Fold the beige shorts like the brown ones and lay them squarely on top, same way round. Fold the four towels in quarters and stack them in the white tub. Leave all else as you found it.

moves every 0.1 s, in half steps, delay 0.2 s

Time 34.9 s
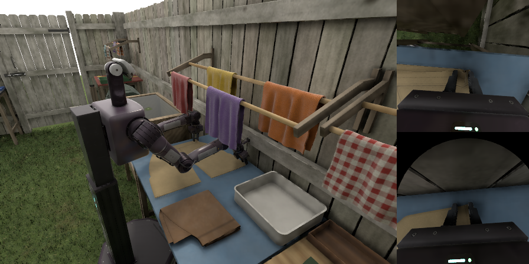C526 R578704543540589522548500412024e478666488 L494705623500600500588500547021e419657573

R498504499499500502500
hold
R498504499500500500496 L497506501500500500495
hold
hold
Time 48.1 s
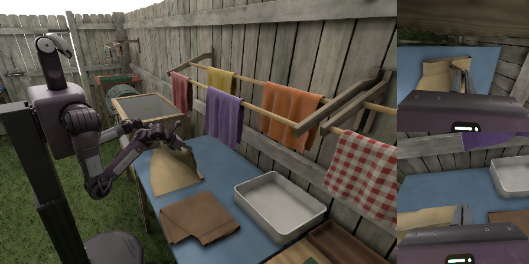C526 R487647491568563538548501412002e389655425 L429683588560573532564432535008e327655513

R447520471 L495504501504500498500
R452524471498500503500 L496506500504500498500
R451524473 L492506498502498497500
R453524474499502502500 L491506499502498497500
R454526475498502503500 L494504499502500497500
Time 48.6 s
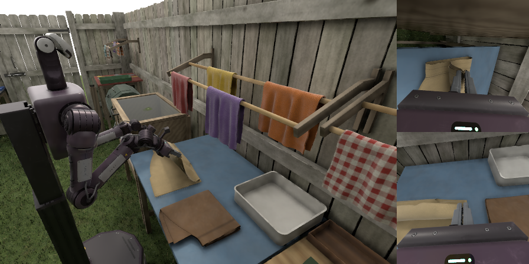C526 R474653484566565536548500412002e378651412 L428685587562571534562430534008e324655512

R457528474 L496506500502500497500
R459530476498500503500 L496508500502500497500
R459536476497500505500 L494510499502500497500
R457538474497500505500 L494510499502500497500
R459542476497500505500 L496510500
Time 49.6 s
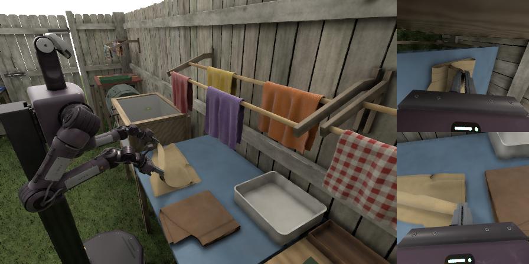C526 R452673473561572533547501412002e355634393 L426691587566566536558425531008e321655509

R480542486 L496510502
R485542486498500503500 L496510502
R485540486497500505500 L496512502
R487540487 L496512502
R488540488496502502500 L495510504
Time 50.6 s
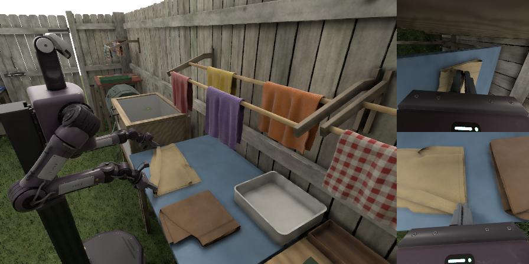C526 R444696468556577531548500412002e354630389 L425698587567565536557424531008e320655509

R498528492498502503500 L497506505
L497502505
hold
hold
hold
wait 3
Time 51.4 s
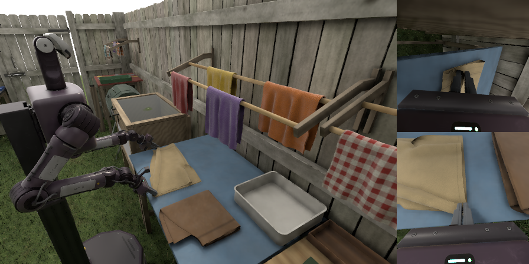C526 R443701468555578530548501412002e354631389 L425700587568565536557424530007e320655509

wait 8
R510474499499500497500 L499492506
R517444503499500495500 L503482507
R522434506500502493500 L505478508
R525434508501502494500 L506478506
R527436509503502495500 L506478506
R529438510502500492500 L506480506e501500510
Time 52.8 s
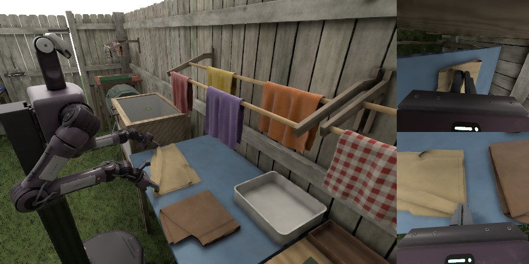C526 R447688470558575531548500412002e354631390 L426696587567565536557424531008e321655509

R531440514502500492500 L507480504
R533444515502502492500 L504480505
R533448515504502493500 L507482504
R535450516504500493500 L507484504
R540454519501500494500 L508484502
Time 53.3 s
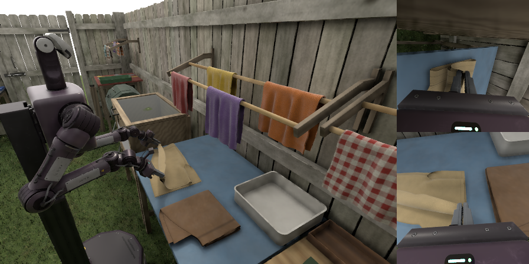C526 R456673474563570534547500412002e358637394 L428692589567565536557424531008e322655511

R547456523500500496500 L507484504
R555456528502500497500 L509486505
R562456532503500495500 L510486506
R564458533 L511486504
R567458533502500497500 L510486503
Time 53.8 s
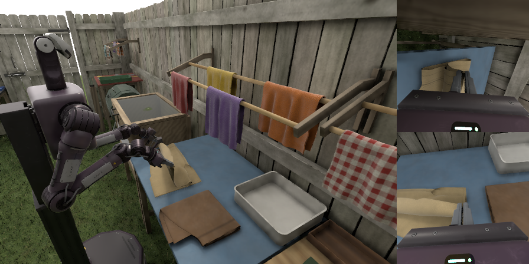C526 R470661482565567535548500412002e371648406 L431688590567565536557424531008e325655512

R567460533503502495500 L510488503
R562464532503502495500 L510488503
R555470528503500495500 L507490504
R546474525503500495500 L505492503
R532480517501500494500 L503492502
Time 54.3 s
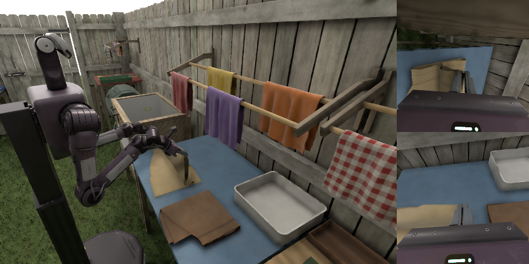C526 R488652491568564537547500412002e389654421 L434685591567565536557424531007e327655514

R518488508
R503498499 L498498499
R491506492 L497502501501498498500
R477516484 L496506500
R467526481 L496508500501500498500
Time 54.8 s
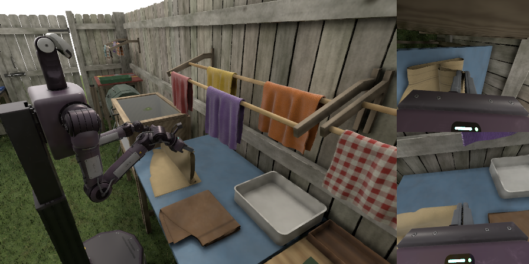C526 R492650494569562537548500412002e391655424 L435685592567564537556423531007e328654514

R459534478500500500500e439492485 L496510500
R454540475499500502500 L496514500503500499500
R451542473 L496514500
R449544472 L494514499501500498500
R451546473499500502500 L494514499
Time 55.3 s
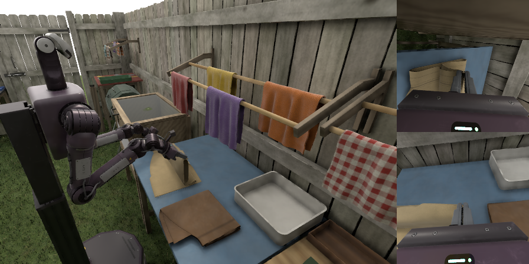C526 R481660488569563537547500412002e374652418 L434688592568563537556422530007e327655514

R454546475 L496514500501500498500
R459544478 L497512501
R463542480499500502500 L498512499501500498500
R469538482 L497510498
R474536485499500502500 L497508498
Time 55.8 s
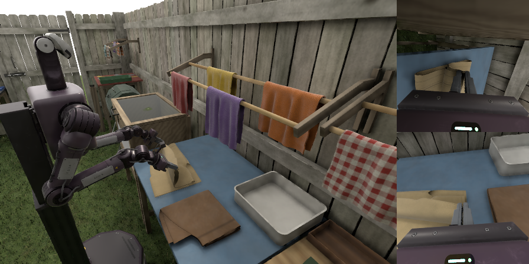C526 R469672482568564536547500412002e360644409 L433692592569562538555421529007e326655513

R476534486 L496508500
R478534487498500503500 L496510500
R478534487 L496508500
R478534487 L497506498
R478534487499500502500 L497506498
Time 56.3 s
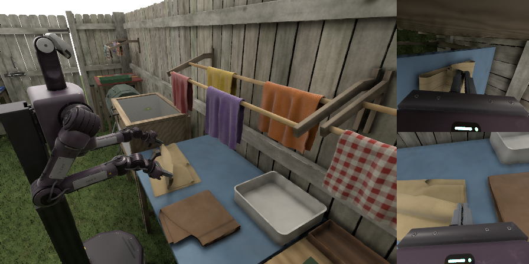C526 R463682478566566536548500412002e355640404 L433695591569562538554421529007e325655513

R479534488498502503500 L497508498
R481532489 L497508501
R483532490499500502500 L497508501
R486534489499500502500 L497506501
R487534490498500503500 L496506500
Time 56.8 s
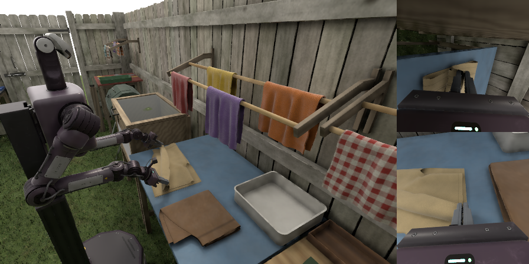C526 R458691476565567535547500412002e352637402 L432697591569562537554421529007e325655513

R487532490 L496506500
R491530492 L497506501
R494518494497500501500
R499506495
hold
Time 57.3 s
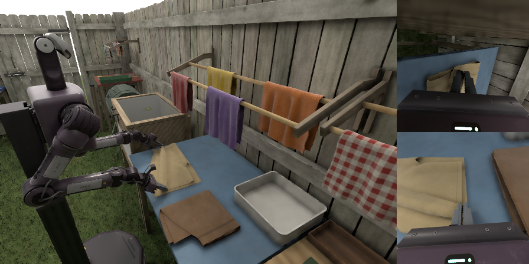C526 R455699474564569535548500412002e352637401 L432699591569562537554421529007e325655513

L496498502
R502494497 L496496502
R512470503500502500500 L499488502
R526442511501502498500 L501480503
R535430516 L502474504499498502500
R535430519500500496500 L503474502
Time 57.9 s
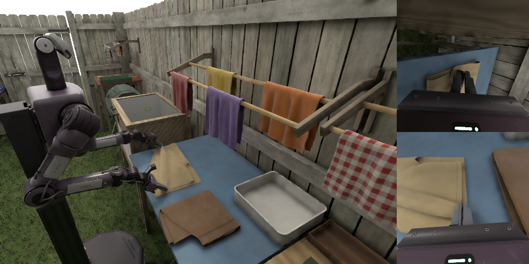C526 R457695475564569535547500412002e353638402 L432698591569562537555421529007e325655513

R535434519 L506476501
R534438518502500497500 L506476501
R536440517502500497500 L506476501499500502500
R538442518502500497500 L506476501
R537448520 L508478502e506498513
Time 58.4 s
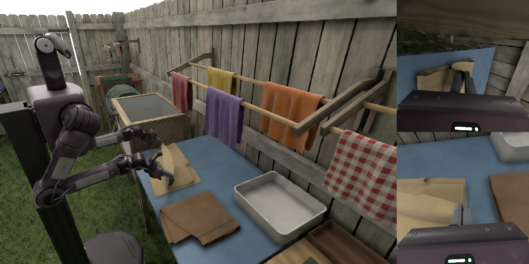C526 R467678480566567535547500412002e360644408 L433692592568563537555422530007e327655513

R537452520502500497500 L507480504499500502500
R539456521 L507480504
R542460520500500496500 L507480504
R542462520 L508482502
R541466522501502498500 L508482502501500503500
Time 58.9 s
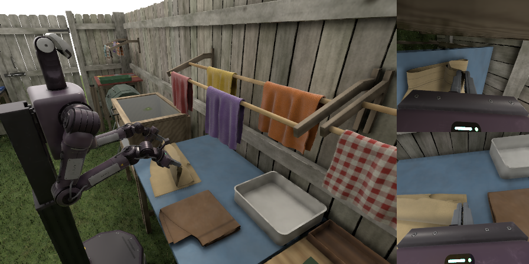C526 R478665486567564536548500412002e372651416 L436686593567564537556423531007e329654516

R541468522 L510482503
R543468521501500498500 L512482507499500502500
R545468522 L512484507
R546472525501500498500 L515484506
R547472523 L515484506499500502500
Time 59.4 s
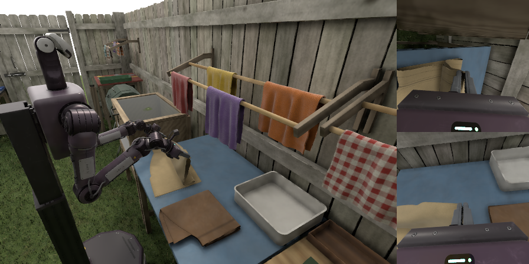C526 R490656493568563536547500412002e387654425 L439682594566565536558424531007e333654518

R547474523501500498500 L515484506
R547478526502500497500 L517484507
R547480526 L518486508499500502500
R549482527 L517486510
R548486524501500498500 L515486509
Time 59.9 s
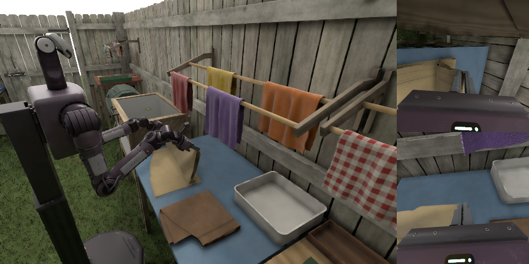C526 R504650500569562537547500412002e400654436 L444678597566566536558425531007e338652522

R529492515 L509492505
hold
hold
hold
hold
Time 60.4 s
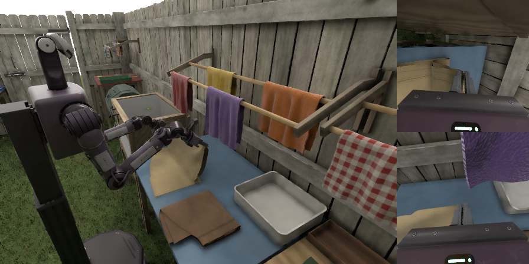C526 R512648505570561538548500412002e405653441 L447676598565567536559426532007e340652523

hold
R501500498 L499500502
R501500498 L499500502
hold
L498500499
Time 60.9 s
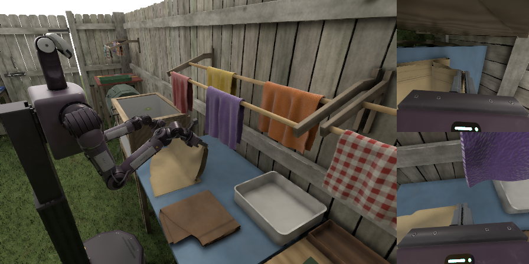C526 R512648504570561538547500412002e405653441 L447676599565567536559426532007e340651524

hold
hold
hold
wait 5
R497488498 L503490502
R495480497 L509482505
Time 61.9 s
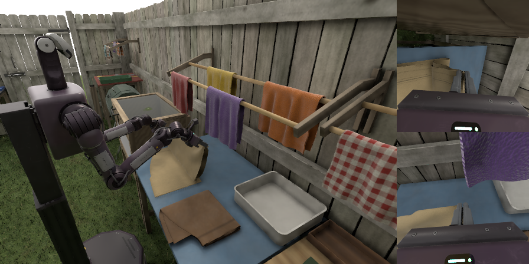C526 R512648504570561538547500412002e405653441 L447677599565567536559426532007e340651524

R498476496 L510478506
R498476496 L510478506
R497476498 L510478506
R495476497 L510478506
R495476497 L510478506
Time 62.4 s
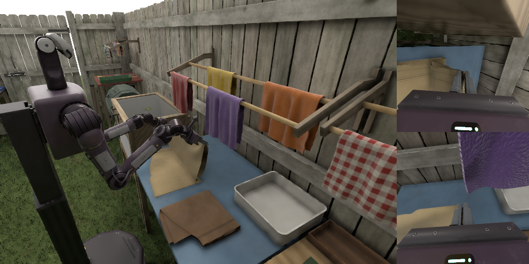C526 R512643504570561538548500412002e408652440 L450672600565567536559426532007e344650526

R498476496 L509480505
R498476496 L509478505
R495476497 L509480505
L505488503
R498494499
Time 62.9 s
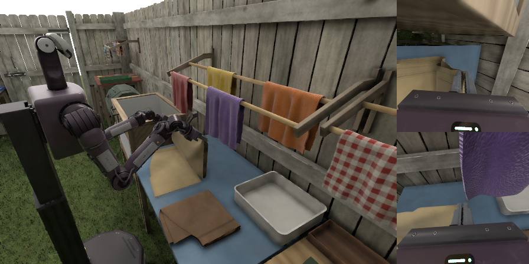C526 R511637504570561538547500412002e413652439 L453667602565567536559426532007e347648528

R498498499
hold
hold
hold
hold
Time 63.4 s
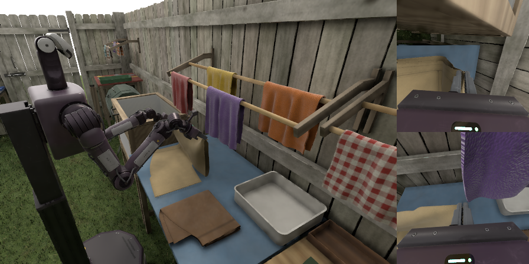C526 R511636504570561538547500412002e413651438 L454666602565567536559426532007e348648528

R497496498 L496496500
hold
hold
hold
hold
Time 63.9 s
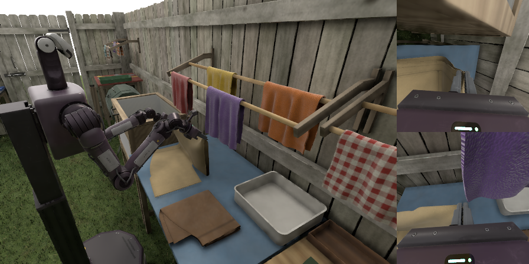C526 R511636504570561538547500412002e413651438 L454666602565567536559426532007e347648528

L498498499
hold
hold
hold
hold
